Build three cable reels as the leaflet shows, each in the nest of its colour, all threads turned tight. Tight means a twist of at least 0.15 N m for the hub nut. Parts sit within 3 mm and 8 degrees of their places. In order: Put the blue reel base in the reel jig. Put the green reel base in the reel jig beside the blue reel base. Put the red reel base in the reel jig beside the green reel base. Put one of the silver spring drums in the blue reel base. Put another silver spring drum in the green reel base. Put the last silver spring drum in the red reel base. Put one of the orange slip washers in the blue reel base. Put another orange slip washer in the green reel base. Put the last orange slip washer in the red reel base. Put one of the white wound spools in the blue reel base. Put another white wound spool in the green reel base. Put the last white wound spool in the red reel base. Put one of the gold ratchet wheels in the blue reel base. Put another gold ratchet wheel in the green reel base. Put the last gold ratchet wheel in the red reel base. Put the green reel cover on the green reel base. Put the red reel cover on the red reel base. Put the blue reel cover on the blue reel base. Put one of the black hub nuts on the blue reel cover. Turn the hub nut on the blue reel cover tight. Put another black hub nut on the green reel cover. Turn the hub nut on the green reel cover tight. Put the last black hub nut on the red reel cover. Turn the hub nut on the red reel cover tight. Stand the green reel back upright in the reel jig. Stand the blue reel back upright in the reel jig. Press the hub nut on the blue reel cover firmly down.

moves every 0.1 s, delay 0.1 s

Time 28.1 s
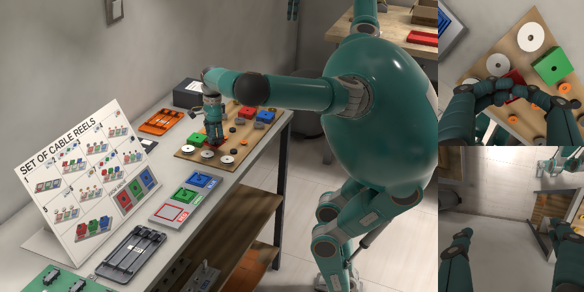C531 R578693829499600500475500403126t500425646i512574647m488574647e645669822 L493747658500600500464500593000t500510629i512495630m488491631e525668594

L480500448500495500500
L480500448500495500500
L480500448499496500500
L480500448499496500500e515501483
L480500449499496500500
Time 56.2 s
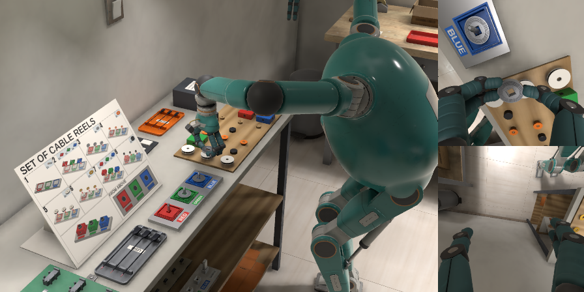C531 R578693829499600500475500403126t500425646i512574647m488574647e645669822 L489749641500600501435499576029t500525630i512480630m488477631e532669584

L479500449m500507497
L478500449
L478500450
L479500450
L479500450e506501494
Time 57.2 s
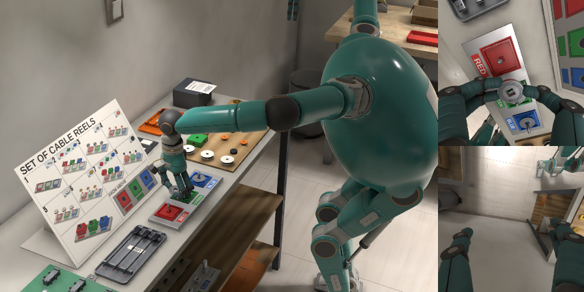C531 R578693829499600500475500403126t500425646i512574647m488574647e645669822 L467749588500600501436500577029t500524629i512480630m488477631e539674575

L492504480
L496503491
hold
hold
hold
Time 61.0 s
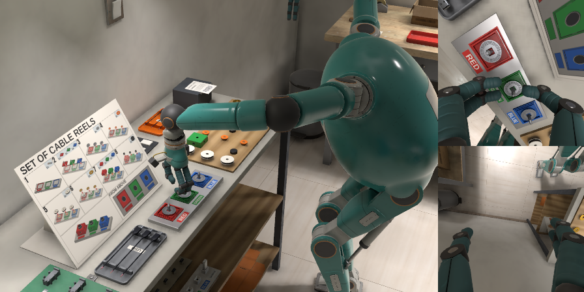C531 R578693829500600500475500403126t500425646i512574647m488574647e645669822 L473748603500600501446499584029t500524629i512478631m488478631e540672575

L520500551t500500499i500502499m500502499
L520500551500500500500t500499500i500501500m500501500
L521500552t500499499i500502499m500502499
L521500552t500499500i500499500m500499500
L521500551500499499500i500499500e484494520
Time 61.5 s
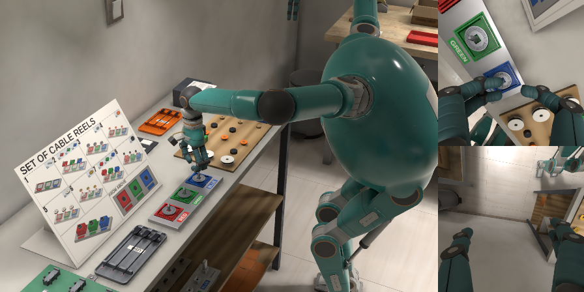C531 R578693829500600500475500403126t500425646i512574647m488574647e645669822 L485748634500600501445499583026t500523629i512480630m488480630e534671581

L521500551e482493524
L521500551e482494526
L521501551e481495530
L521500551
L520499552
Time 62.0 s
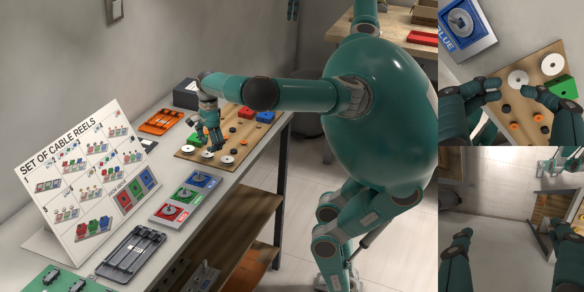C531 R578693829500600500475500403126t500425646i512574647m488574647e645669822 L496748661500600500444500583027t500522629i512479630m488479630e524667596

L521501551500499500500
L520504548e485497540
L517510542e487501537
L512515529e490506528
L505518513e494507515
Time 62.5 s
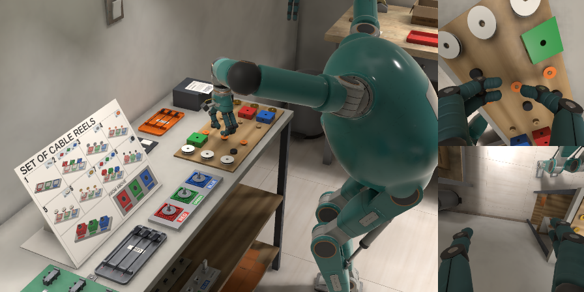C531 R578693829499600500475500403126t500425646i512574647m488574647e645669822 L505751685500600499444500583027t500522629i512479630m488479630e516668616

L501515503
L500507500
hold
hold
hold
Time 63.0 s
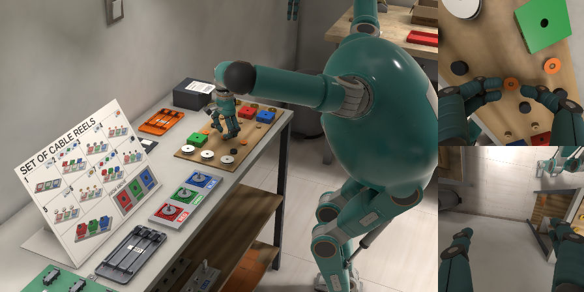C531 R578693829499600500475500403126t500425646i512574647m488574647e645669822 L506755686500600500443500583027t500522629i512479630m488479630e515669617

L500504500
L500507500
L500507500
L500505500t500496500i500504500m500504500
L500504500t500495500i500510500m500510500
Li500505500m500505500
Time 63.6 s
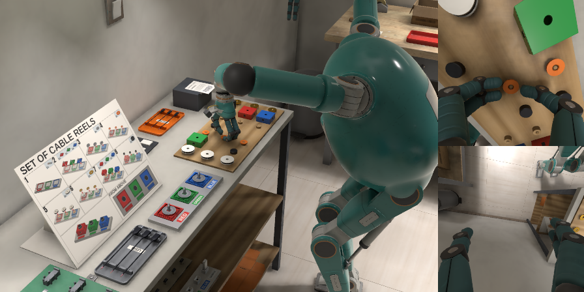C531 R578693829499600500475500403126t500425646i512574647m488574647e645669822 L506758686500600500444500583023t500521629i512481630m488480630e514671618

L500501500t500497500i500505500m500505500
Lt500501500i500499500m500501499
Lt500499498i500501499m500502498
Lt500498498i500502499m500503498
hold
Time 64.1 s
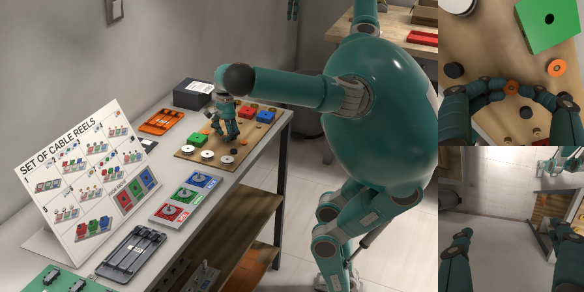C531 R578693829500600500475500403126t500425646i512574647m488574647e645669822 L506759686500600500444500583017t500519629i512486630m488484630e514671618

Lt500496499i500503499m500504499
L500499500t500498500i500502500m500503500
L500491499
L498483495t500497499m500503499
L494478483i500503499m500504498
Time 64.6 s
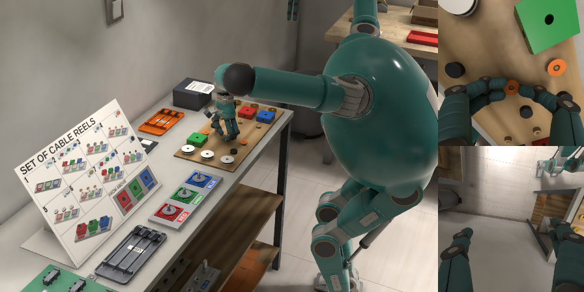C531 R578693829500600500475500403126t500425646i512574647m488574647e645669822 L505755685500600500444500583017t500519630i512486631m488485631e515669616

L490477470
L487484459
L485493453e517498460
L484499451e518501462
L483500451e519503464
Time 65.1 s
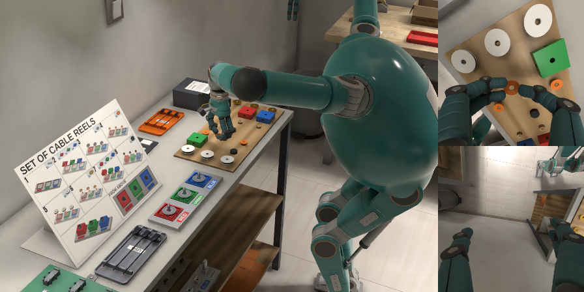C531 R578693829499600500475500403126t500425646i512574647m488574647e645669822 L499748666500600500444500583017t500519630i512487631m488485631e524667597

L483500450e520503467
L484500451
L484500451
L484500451
L485501455
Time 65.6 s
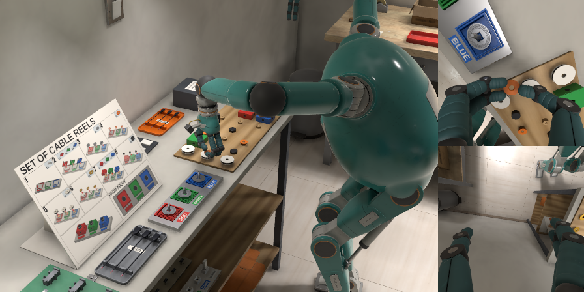C531 R578693829499600500475500403126t500425646i512574647m488574647e645669822 L491748639500600501444500583017t500519630i512487631m488485631e535670580

L487502460
L490503471
L493504481
hold
L499501498
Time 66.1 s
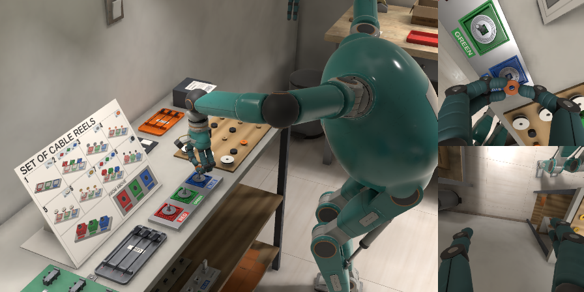C531 R578693829499600500475500403126t500425646i512574647m488574647e645669822 L485750623500600501444500583017t500519630i512487631m488485631e539672575

L500500500
Lt500496498m500503499
hold
L501502500
L502504499
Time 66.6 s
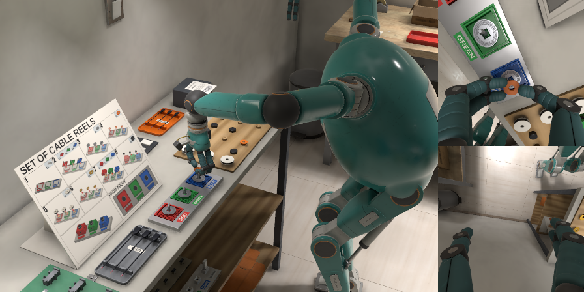C531 R578693829500600500475500403126t500425646i512574647m488574647e645669822 L485750622500600500444500583016t500519630i512487631m488485631e539672575

L502507499
L501508500
L500510500e497499503
L499511500
L500510500i500501500
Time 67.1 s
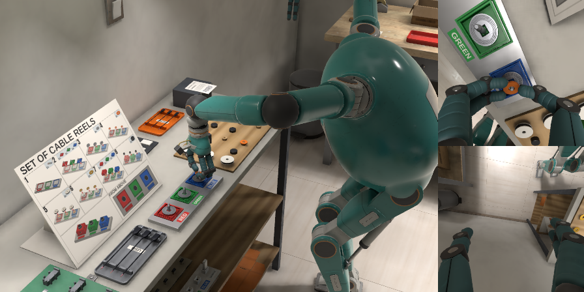C531 R578693829499600500475500403126t500425646i512574647m488574647e645669822 L486755622500600500444500583015t500519629i512488630m488485631e539672576

L500509500t500498499m500501500
L500505500t500499500
Lt500501500i500499500m500499500
Lt500503500i500498499m500497500
Lt500504500i500496499m500496500
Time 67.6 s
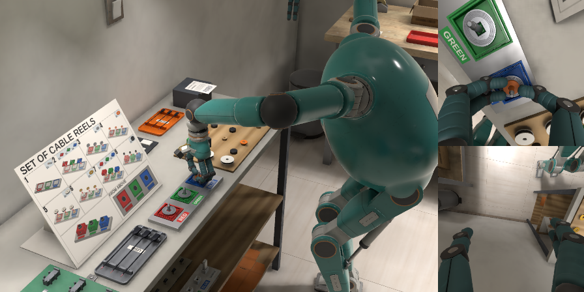C531 R578693829500600500475500403126t500425646i512574647m488574647e645669822 L486757622500600500444500583018t500520629i512486630m488484631e538673576

Lt500504500i500496500m500495500
Lt500501500i500494501
hold
hold
hold
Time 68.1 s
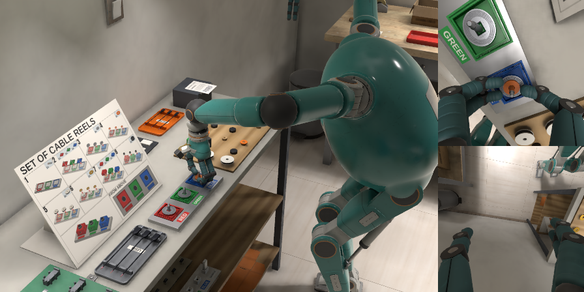C531 R578693829500600500475500403126t500425646i512574647m488574647e645669822 L486757622500600500444500583025t500522629i512480631m488480631e538673576

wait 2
L503495504i500499500m500499500
L507490510
L514490521
L521494531
L525497538
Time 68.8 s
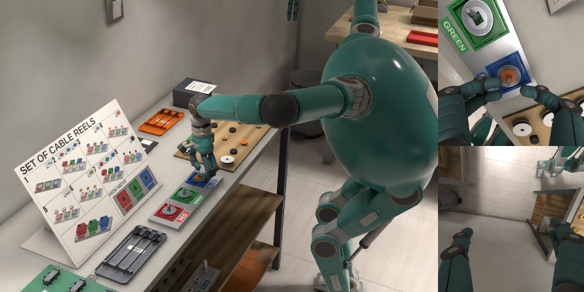C531 R578693829500600500475500403126t500425646i512574647m488574647e645669822 L490754629500600500444500583026t500522629i512479631m488479631e537671577

L526499541
L527500542e485494518
L528500541e484492522
L528500541
L527501541
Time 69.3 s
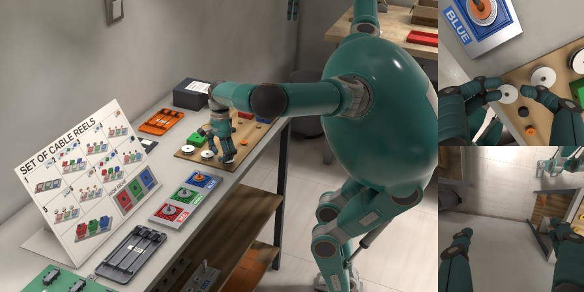C531 R578693829500600500475500403126t500425646i512574647m488574647e645669822 L505753651500600500444500583026t500522629i512479631m488479631e529669587

L527500541
L527501540
L525502538e483496535
L522503533e486496533
L516505523e490500525
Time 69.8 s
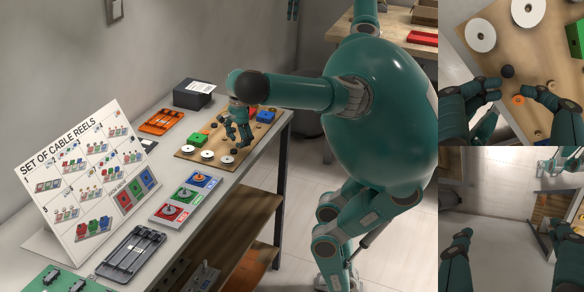C531 R578693829499600500475500403126t500425646i512574647m488574647e645669822 L518754672500600500444500583026t500522629i512479631m488479631e520667605

L509506514e494501516
L504504506e497502507
L501501502e499501501
hold
hold
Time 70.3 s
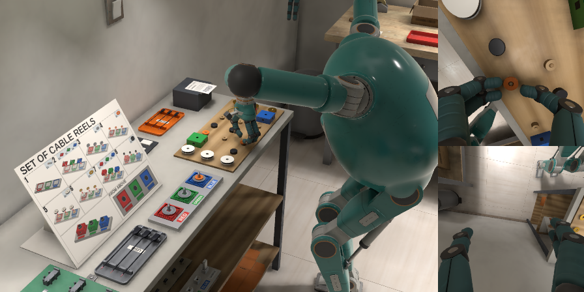C531 R578693829499600500475500403126t500425646i512574647m488574647e645669822 L522755678500600500444500583026t500522629i512479631m488479631e518668610

L500504499
L500507499
L500507500
L500505500t500495500i500504500m500505500
L500504500i500505500
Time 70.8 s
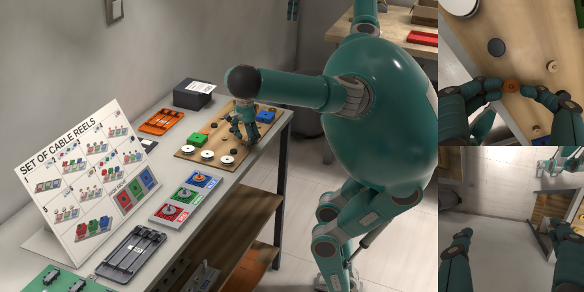C531 R578693829500600500475500403126t500425646i512574647m488574647e645669822 L522758678500600500444500583026t500522629i512479631m488479631e517669610

Lt500495500i500505500m500506500
L500501500t500497500i500505500m500506500
Lt500502500i500505500
Lt500501499i500501499m500501499
Lt500498498i500501498m500502498
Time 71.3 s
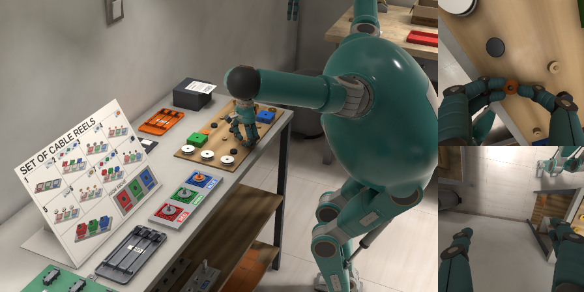C531 R578693829499600500475500403126t500425646i512574647m488574647e645669822 L522759678500600500444500583016t500519630i512486631m488486632e517669610

Lm500500498
Lt500496499i500502499m500502499
L500499500
L499492499
L497483496
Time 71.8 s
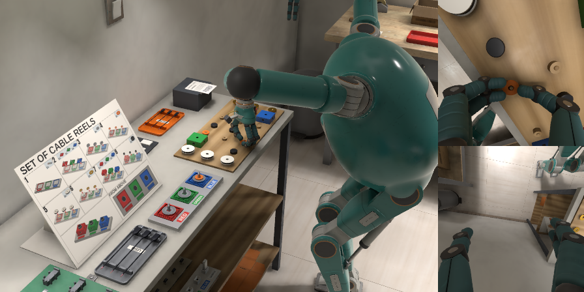C531 R578693829500600500475500403126t500425646i512574647m488574647e645669822 L522758677500600500444500583015t500518629i512485630m488485631e517669610

L490477485
L483477473
L477484464e520494463
L474493459
L472498457
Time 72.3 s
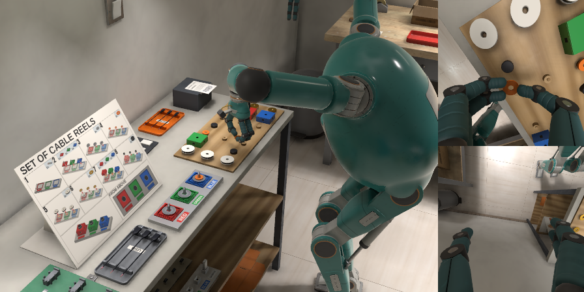C531 R578693829500600500475500403126t500425646i512574647m488574647e645669822 L514748665500600500444500583015t500518629i512485630m488485631e526666593

L472500456
L472500456
L473500456
L473500456
L472500457e515503484
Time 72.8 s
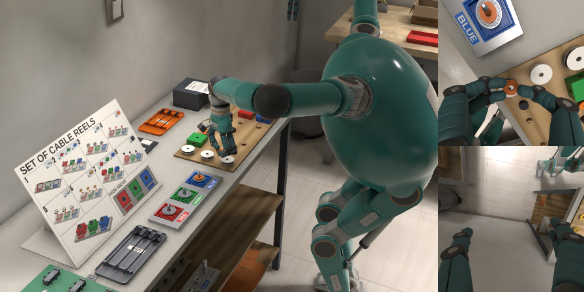C531 R578693829499600500475500403126t500425646i512574647m488574647e645669822 L499748641501600501444500583015t500518629i512485630m488485631e537670578

L472500457e512500489
L472499457
L473500456
L473501457
L474501460
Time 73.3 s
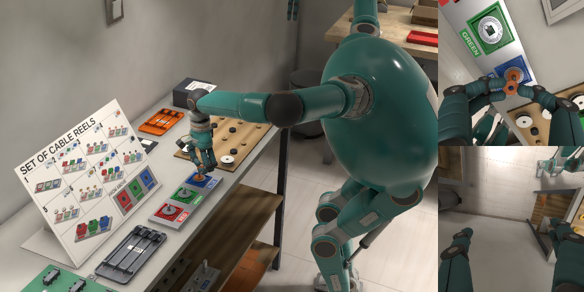C531 R578693829499600500475500403126t500425646i512574647m488574647e645669822 L484748617501600501444500583015t500518629i512485630m488485631e542671573

L478502465
L484503474
L489504483
L494502493
hold
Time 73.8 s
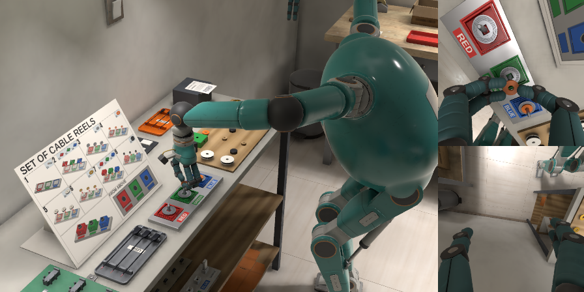C531 R578693829500600500475500403126t500425646i512574647m488574647e645669822 L475750602500600501444500583015t500518629i512485630m488485631e541673573

L500500500499500501500
hold
hold
L500502500
L501505500
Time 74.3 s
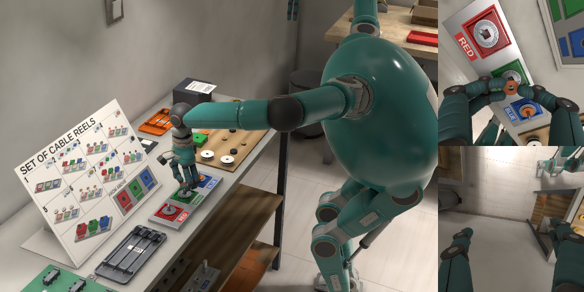C531 R578693829500600500475500403126t500425646i512574647m488574647e645669822 L475750602499600500444500583015t500518629i512485630m488485631e541673573

L501507500
L500508500
L500509500
L500511500
L500510500
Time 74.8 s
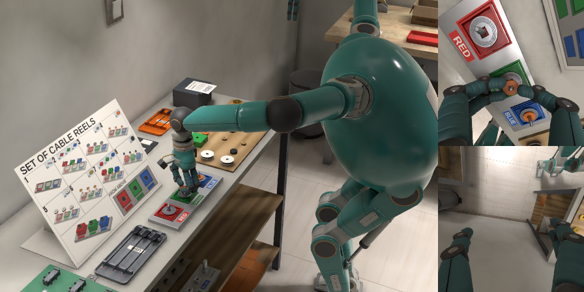C531 R578693829500600500475500403126t500425646i512574647m488574647e645669822 L475755602500600500444500583015t500518629i512485630m488485631e540674573

L500509500t500498499m500502500
Lt500499500i500501500m500501500
Lt500501500i500499500m500499500
Lt500502500i500498500m500498500
Lt500504500i500496500m500496500
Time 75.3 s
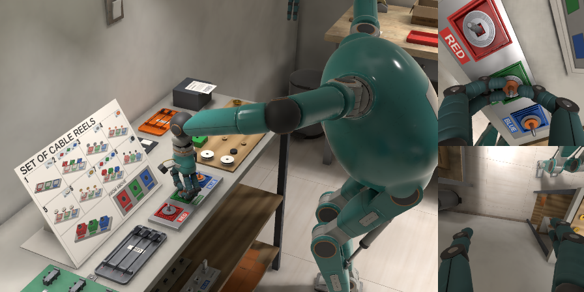C531 R578693829499600500475500403126t500425646i512574647m488574647e645669822 L475757602499600500444500583016t500518629i512485630m488485631e540675574

Li500495500m500495500
hold
hold
hold
hold
hold
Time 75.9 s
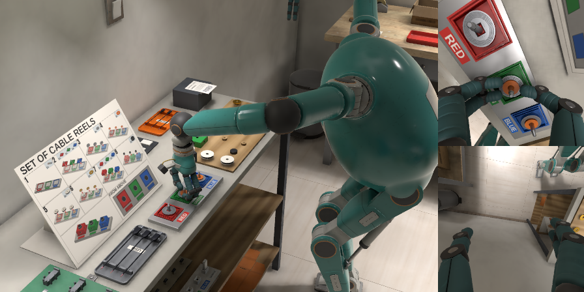C531 R578693829500600500475500403126t500425646i512574647m488574647e645669822 L475757602499600500444500583025t500522629i512480630m488480631e540675574

hold
L500490500i500499500
L500481503
L503482518500498500500e499491504
L506489535500496500500
L507495547500494500500
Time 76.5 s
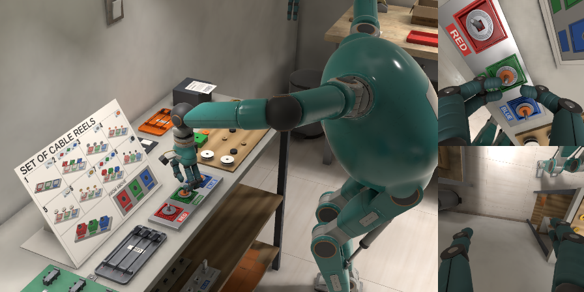C531 R578693829500600500475500403126t500425646i512574647m488574647e645669822 L477750610499600500441500581026t500522629i512479630m488480631e539672575

L508499552500493499500
L508500555501493500500
L509500556501493500500
L509500555500493500500e479494528
L509500555500493500500e479493531
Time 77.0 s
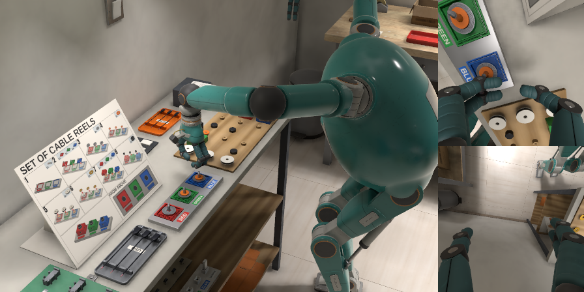C531 R578693829500600500475500403126t500425646i512574647m488574647e645669822 L481750639500600500431500572026t500522629i512479630m488480631e529670587

L509500555501494500500e480494533
L509500554501494499500e480498535
L509500554500493499500e481500537
L509500555500493500500e483499540
L509501555501493500500e485499542
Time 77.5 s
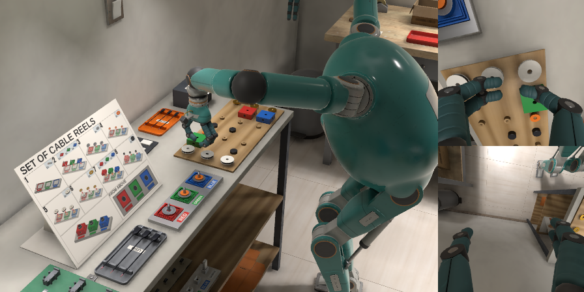C531 R578693829500600500475500403126t500425646i512574647m488574647e645669822 L485750669500600499423501563026t500522629i512479630m488480631e518669607

L508500554501493500500e488498543
L508503550500494500500
L508507544500495500500
L505512528501496500500
L502515511
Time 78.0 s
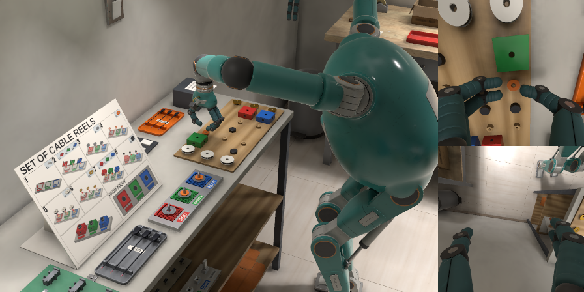C531 R578693829500600500475500403126t500425646i512574647m488574647e645669822 L489754693500600500416500554026t500522629i512479630m488480631e513670627

L500511501
hold
L500500500
hold
hold
L500503500
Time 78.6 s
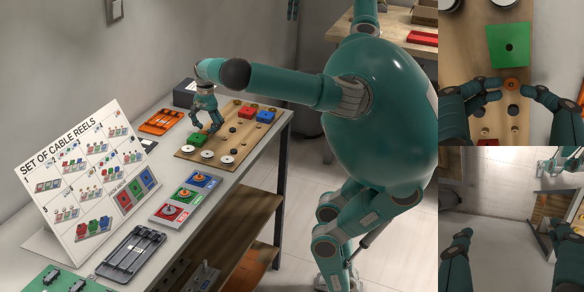C531 R578693829499600500475500403126t500425646i512574647m488574647e645669822 L489755694500600500416500555026t500522629i512479630m488480631e513672628

L500506501
L500507501
L500506500t500495500i500504500m500505500
L500504500i500505500
L500502500t500495500m500505500
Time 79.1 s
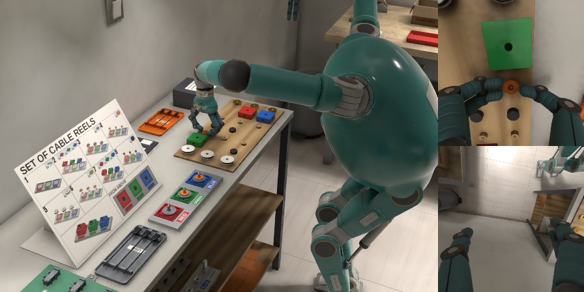C531 R578693829500600500475500403126t500425646i512574647m488574647e645669822 L489759694500600500416500555018t500518629i512482630m488483631e512673628

Lt500497500i500505500m500506500
Lt500502500i500505500m500501499
Lt500501499i500501499m500501499
L500501500t500498498i500502498m500502498
Li500500499
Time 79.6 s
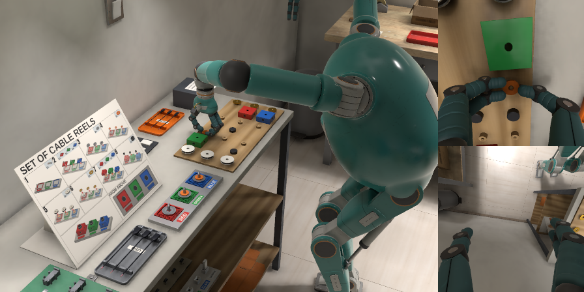C531 R578693829500600500475500403126t500425646i512574647m488574647e645669822 L489759694500600500416500555016t500519629i512485630m488485630e512673628

Lt500496499i500502500m500503499
L500499500
L500491498m500504499
L499482495t500496498i500503499
L496477482t500495498
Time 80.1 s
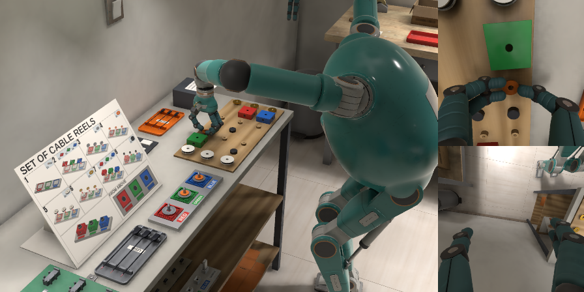C531 R578693829500600500475500403126t500425646i512574647m488574647e645669822 L489754692500600500416500555015t500518630i512485631m488486630e513671627

L492478467
L489485456
L489493451e511494462
L489499449499500500500
L488499449
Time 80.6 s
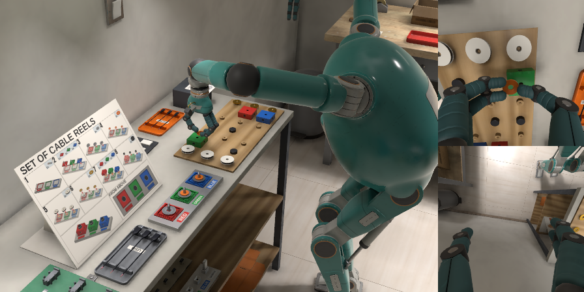C531 R578693829499600500475500403126t500425646i512574647m488574647e645669822 L484748670500600500416500555015t500518630i512485631m488486631e518667608

L488501448
L488500448
L488500448
L488500448
L488500449e517500476
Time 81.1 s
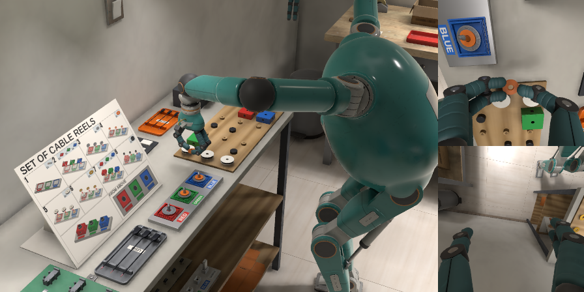C531 R578693829499600500475500403126t500425646i512574647m488574647e645669822 L477748639500600500416500555015t500518630i512485631m488486631e527670590

L489500449
L488499449
L488500449
L488500449
L489500448
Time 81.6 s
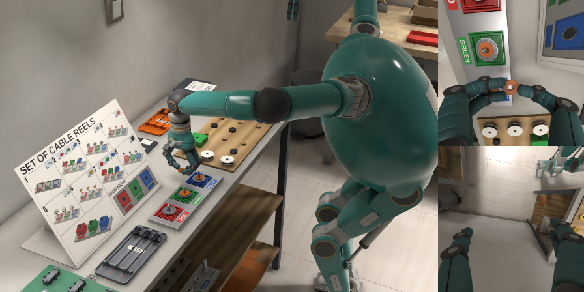C531 R578693829499600500475500403126t500425646i512574647m488574647e645669822 L472748614500600500416500555015t500518630i512485631m488486631e535672579

L488500449
L488501450
L489501453e502502497
L491502457e500501499
L493503469
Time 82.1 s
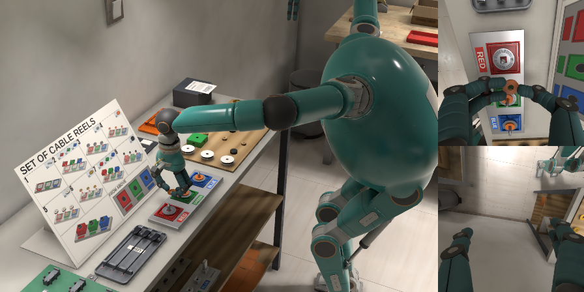C531 R578693829499600500475500403126t500425646i512574647m488574647e645669822 L466748588500600501416500555015t500518630i512485631m488486631e538674576

L496504480
L498503491
L499501497
hold
hold
L500502501
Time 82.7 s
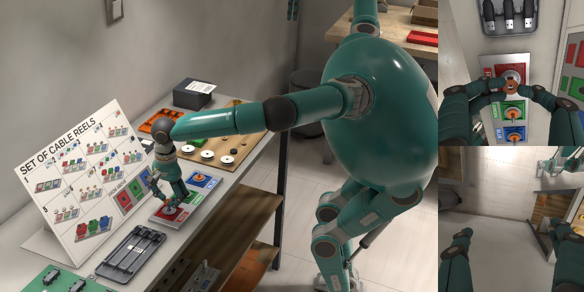C531 R578693829500600500475500403126t500425646i512574647m488574647e645669822 L465750582500600500416500555015t500518630i512485631m488486631e537675576

L500505501
L501507501
L501508501
L500509500
L500511500
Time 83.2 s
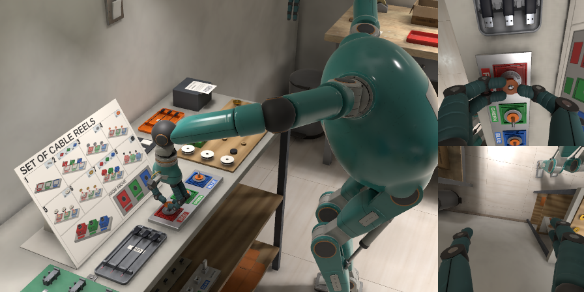C531 R578693829500600500475500403126t500425646i512574647m488574647e645669822 L465754583500600500416500555015t500518630i512485631m488486631e537676576

L500510500
L500509500t500496498i500502500
Lt500499499i500501500m500501500
Lt500501500i500499500m500499500
Lt500503500i500498500m500498500
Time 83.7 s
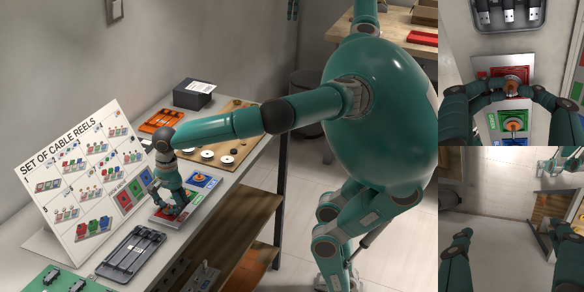C531 R578693829499600500475500403126t500425646i512574647m488574647e645669822 L465757583500600500416500555016t500518630i512484631m488486631e536677576

Lt500504500i500496500m500496500
Lt500504500i500495500m500495500
Lt500502500m500495500
hold
hold
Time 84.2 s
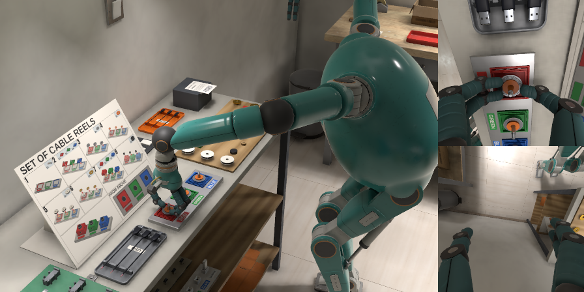C531 R578693829500600500475500403126t500425646i512574647m488574647e645669822 L465757583500600500416500555026t500522630i512479631m488479631e536677576

hold
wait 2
L500491500
L501482503500501500500t500503500i500497500m500497500
L509482514500504500500t500510500i500489500m500489500
L518488528500506500500t500510500
